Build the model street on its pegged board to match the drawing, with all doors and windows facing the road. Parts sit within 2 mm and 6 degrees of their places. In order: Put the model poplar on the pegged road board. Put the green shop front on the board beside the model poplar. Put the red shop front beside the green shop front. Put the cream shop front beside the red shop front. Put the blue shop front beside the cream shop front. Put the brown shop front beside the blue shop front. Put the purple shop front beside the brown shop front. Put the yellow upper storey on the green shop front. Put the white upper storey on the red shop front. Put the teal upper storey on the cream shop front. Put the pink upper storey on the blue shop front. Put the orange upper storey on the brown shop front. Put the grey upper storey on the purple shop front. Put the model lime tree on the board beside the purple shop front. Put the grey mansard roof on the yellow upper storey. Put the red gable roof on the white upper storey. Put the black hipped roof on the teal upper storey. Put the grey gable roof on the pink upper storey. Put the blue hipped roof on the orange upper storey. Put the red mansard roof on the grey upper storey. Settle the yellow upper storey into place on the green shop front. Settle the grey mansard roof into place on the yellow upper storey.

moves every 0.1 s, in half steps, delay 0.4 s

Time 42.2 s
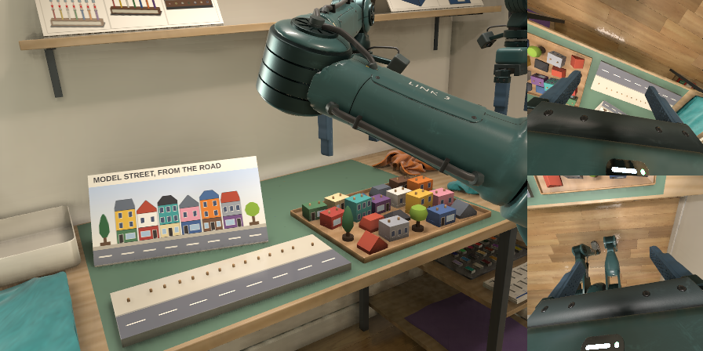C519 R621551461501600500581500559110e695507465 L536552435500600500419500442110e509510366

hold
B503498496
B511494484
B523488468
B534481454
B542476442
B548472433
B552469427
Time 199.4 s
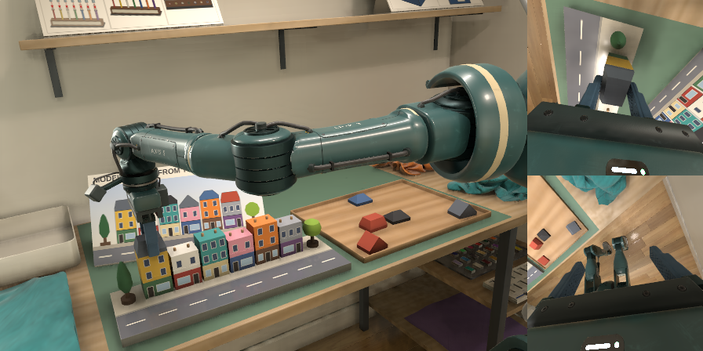C519 R681551507488599498599512504110e748516470 L438598441499600501459499591043e497542393

hold
L500494500
L500472500
L505450503
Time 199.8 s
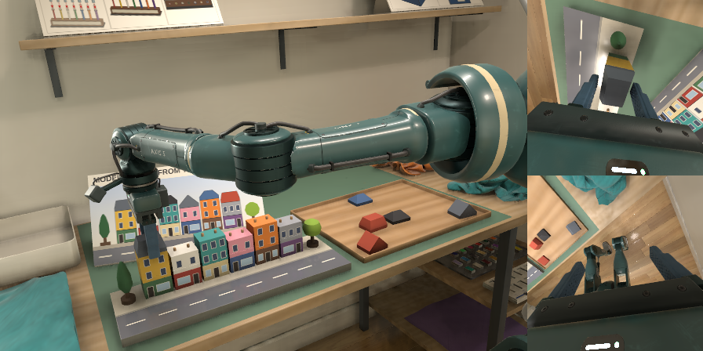C519 R681551507488599498599512504110e748516470 L438598441499600501459499591055e497543393

L529440512
L557446520e509510477
L585470525500498500500e514516461
L603494530e516516460
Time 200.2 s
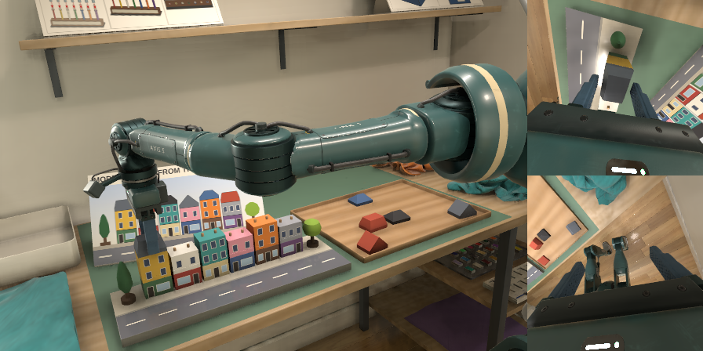C519 R681551507488599498599512504110e748516470 L438594441499600501459498591055e497542393

L610508532
L611512534500498497500
L613514532
L614514534500498497500
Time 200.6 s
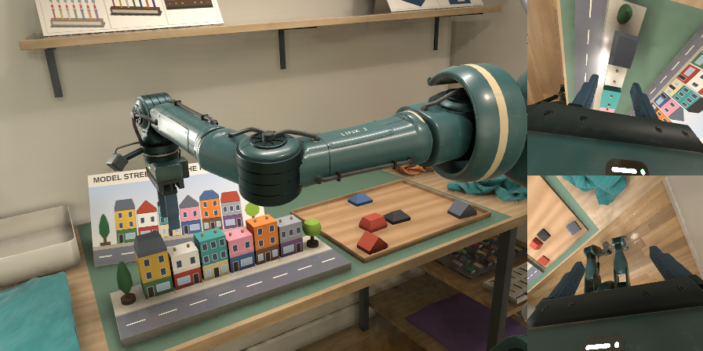C519 R681551507488599498599512504110e748516470 L451586445498600502458498591055e499544388

L612512535500498497500e500504503
L612512535e497502508
L614512534499498498500e493500514
L617514534499496498500e488494526
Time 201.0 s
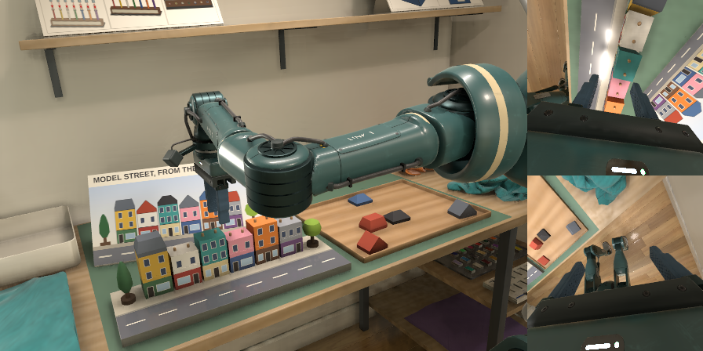C519 R681551507488599498599512504110e748516470 L474588451498600501457498590055e501545382

L614512534e485492534
L612514535499498496500e481490545
L614512534e479486558
L612512535500498497500e479484571
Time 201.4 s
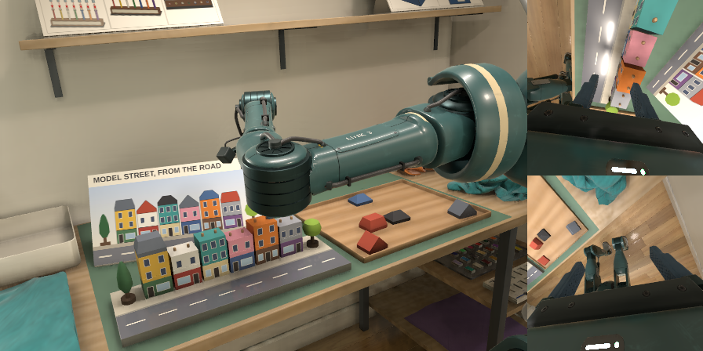C519 R681551507488599498599512504110e748515470 L494590457498600501456499590055e501546383

L614512534
L612514535500498497500
L610526532499498498500
L601540529
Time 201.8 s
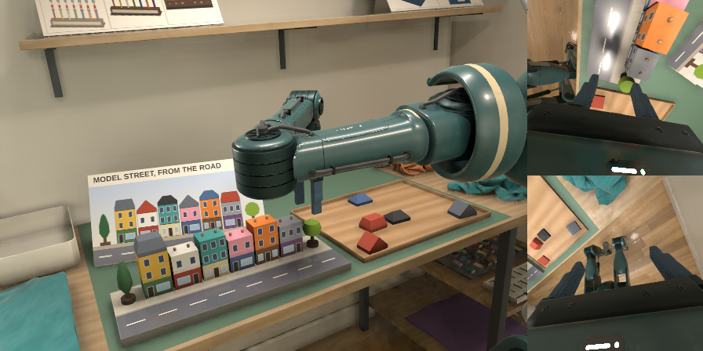C519 R681551507488599498599512504110e748515470 L521592465499600500454499589055e497543392

L585562525
L563576517500498497500
L539574511e509510559
L521560506
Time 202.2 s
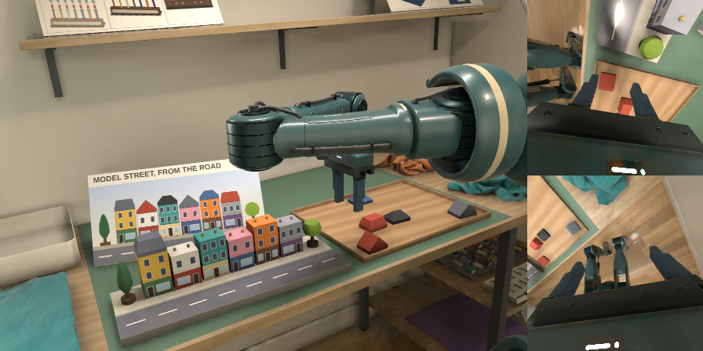C519 R681551507488599498599512504110e748515470 L543597471499600500453500588055e494540412

L508534503
L503514500
hold
hold
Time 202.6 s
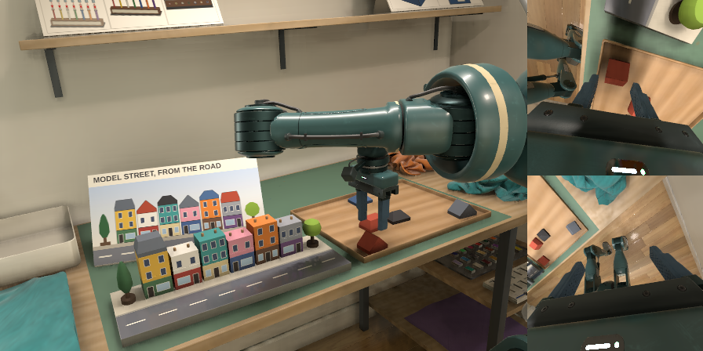C519 R681551507488599498599512504110e748516470 L555611475500600499452501588055e495541430

L495510504501500502500
L495520507
L497528505
L498530501
L500526500
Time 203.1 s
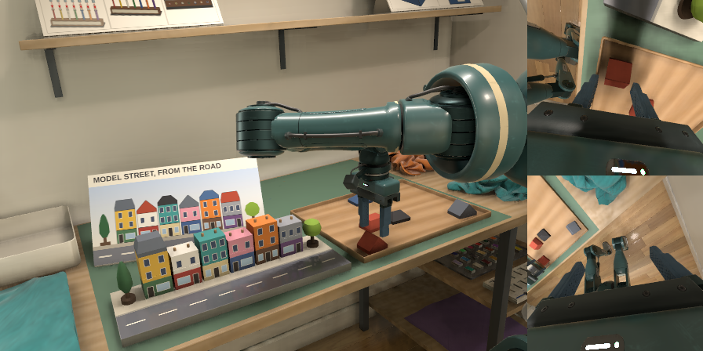C519 R681551507488599498599512504110e748516470 L556614475500600500452500588055e496542432

L500520500
hold
L500504500
hold
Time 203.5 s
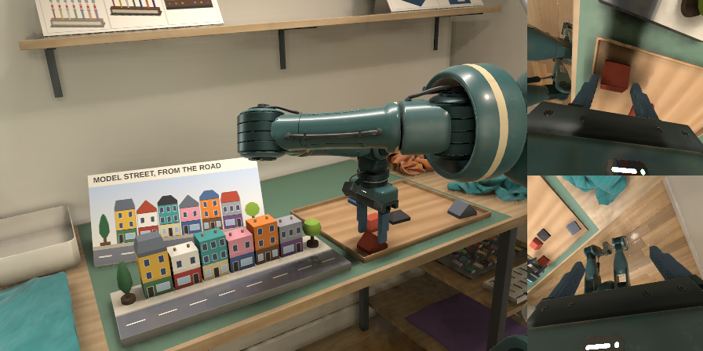C519 R681551507488599498599512504110e748516470 L555619476500600500452500588055e496543434

L500500500500500500460
L500500500500500500460
L500500500500500500460
L500500500500500500460
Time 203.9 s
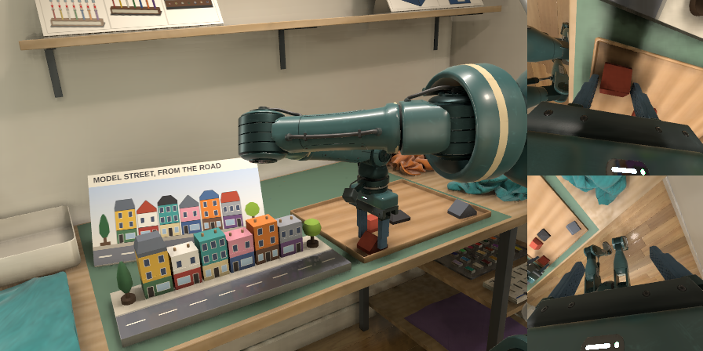C519 R681551507488599498599512504110e748516470 L555621476500600500452500588055e496544434

L500500500500500500490
L500500500500500500490
L500500500500500500490
hold
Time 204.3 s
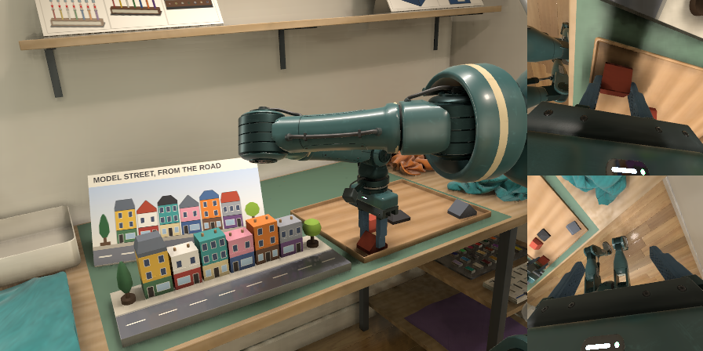C519 R681551507488599498599512504110e748516470 L555621476500600500452500588043e496544434

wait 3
L500472500
L500442500
L500414500
L498400501
L485392497500502500500
L467396492
L436426484
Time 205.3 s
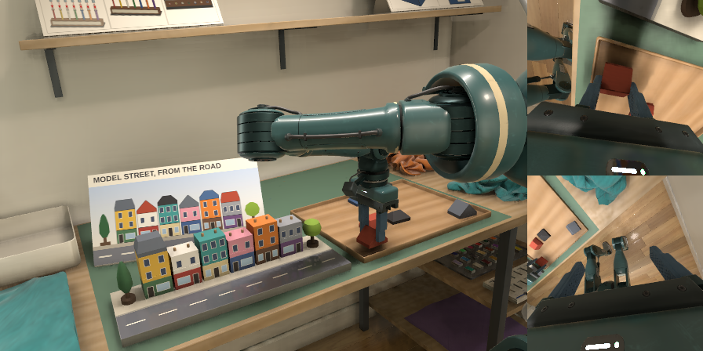C519 R681551508488599498599512504110e748516470 L555616476500600500452500588043e496543433

L408454476497502500500
L393478471
L387488471500502500500
L384494470
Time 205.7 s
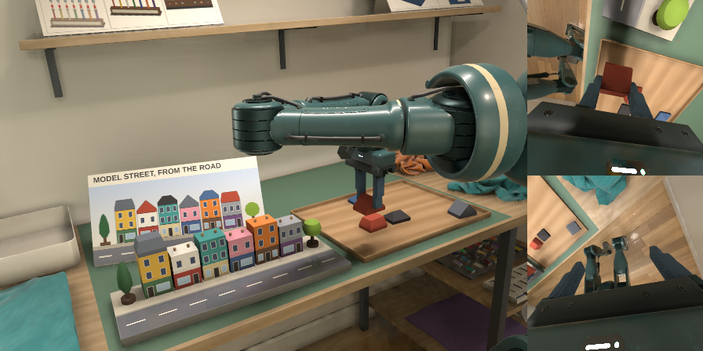C519 R681551508488599498599512504110e748516470 L552595475500600501453499588043e495538426

L386494469500502503500e518522423
L386494469e517524435
L390494471498504501500e515518450
L387496471e514514461
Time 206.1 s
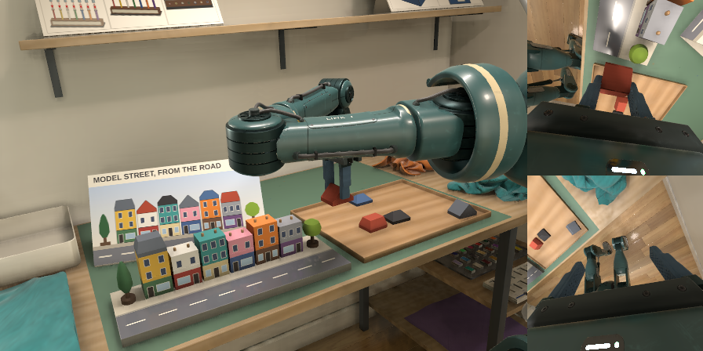C519 R681551507488599498599512504110e748516470 L531588470501600500454500589043e495540404

L387496471
L384494470
L386494469498502501500
L387494471
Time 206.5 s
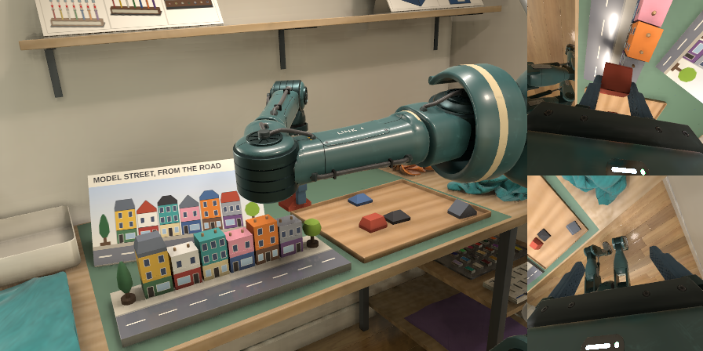C519 R681551507488599498599512504110e748515470 L508586464500600500456500590043e498544390

L390498471500502503500
L392504470500502503500e497500508
L399512471e495498512
L422524477e496500511
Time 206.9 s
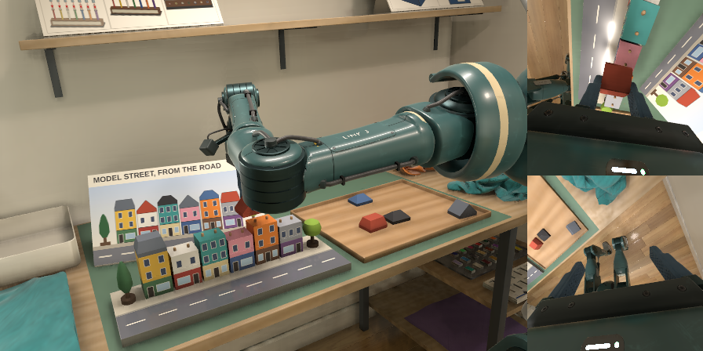C519 R681551507488599498599512504110e748515470 L488585459501600500457500590043e500546386

L447528482
L474520491
hold
hold
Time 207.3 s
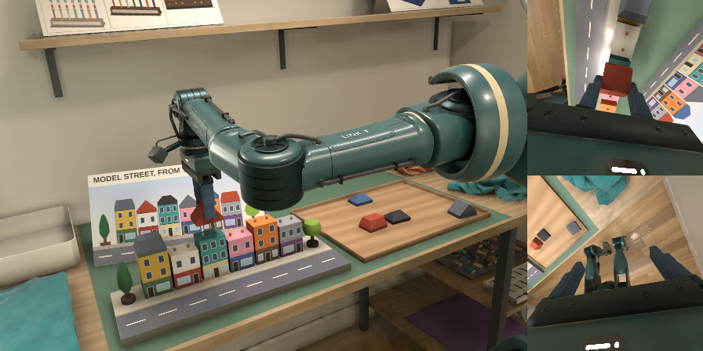C519 R681551507488599498599512504110e748516470 L463586451501600500458500591043e499545387

hold
L489502496
L479506491
L478506490
